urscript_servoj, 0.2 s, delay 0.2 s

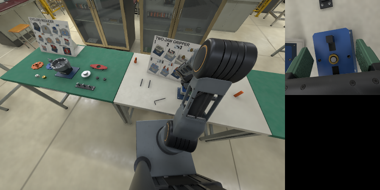R joints 17 19 124 -53 49 -51, 381 -214 98, -16 -59 -80, -96 27 -1, 84. Torso joints 449. Base. Camera 7 163 661, 51 -3 -86, -5 -100 0
servoj([0.2880, 0.3323, 2.1724, -0.9212, 0.8639, -0.8831])
rq_move(26)
set_torso([0.449])
set_base([0.000, 0.000, 0.0000])

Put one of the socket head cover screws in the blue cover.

servoj([0.3380, 0.2401, 2.1410, -0.8169, 0.8954, -1.0021])
rq_move(135)
set_base([0.000, 0.000, -0.0003])
